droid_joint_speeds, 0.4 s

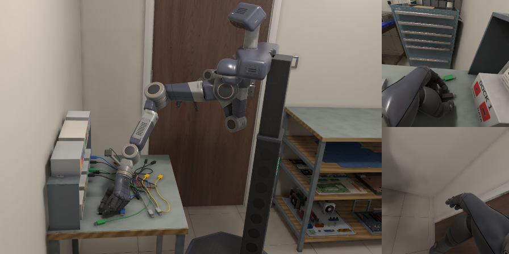R joints 27 5 -3 128 14 -99 -17, 390 -279 134, 0 0 -100, 100 0 0, 96, tips 15 -12 123, 21 106 124, 4 106 125, -13 107 122, -28 104 102. L joints 12 74 124 67 13 9 -39, 392 680 19, 45 46 -76, 72 -69 1, 14, tips 15 -25 124, 15 -66 125, 6 -43 73, -10 -40 65, -22 -39 59. Torso joints 660. Base. Camera -224 1760 834, 26 -90 -36, -95 -30 8

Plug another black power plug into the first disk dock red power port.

[0.00, 0.00, 0.00, 0.00, 0.00, 0.00, 0.00, 0.00, 0.000, 0.000, 0.000, 0.000, 0.000, 0.000, 0.000, 0.000, 0.000, 0.000, 0.000, 0.000, 0.000, 0.000, 0.000, -0.15, 0.21, 0.10, 0.45, -0.04, -0.21, -0.07, 0.90, 0.001, 0.006, 0.003, -0.002, -0.006, 0.003, 0.001, 0.001, 0.000, 0.000, 0.000, -0.001, 0.000, 0.000, 0.001, 0.000, 0.000, 0.000, 0.000]
